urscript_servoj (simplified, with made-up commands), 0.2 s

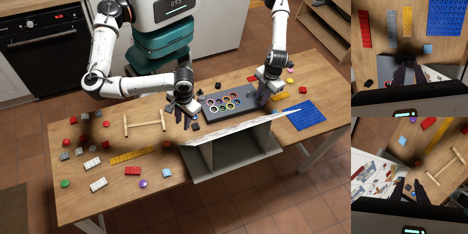R joints 75 41 -70 98 -100 101 133, 479 -202 153, 0 0 -100, -98 -19 0, 34. L joints 87 34 -103 79 -90 74 -48, 536 208 61, 0 0 -100, 100 -5 0, 27. Torso joints 394. Base. Camera 928 -543 1046, -46 31 -83, 57 82 -1
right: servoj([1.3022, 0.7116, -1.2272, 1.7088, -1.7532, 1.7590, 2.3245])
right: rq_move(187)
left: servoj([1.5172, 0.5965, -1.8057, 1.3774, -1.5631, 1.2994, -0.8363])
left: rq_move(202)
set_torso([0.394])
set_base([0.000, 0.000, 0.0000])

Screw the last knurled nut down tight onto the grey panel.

left: servoj([1.5166, 0.5959, -1.8040, 1.3724, -1.5614, 1.3015, -1.2859])
left: rq_move(254)
set_base([0.000, 0.000, 0.0003])
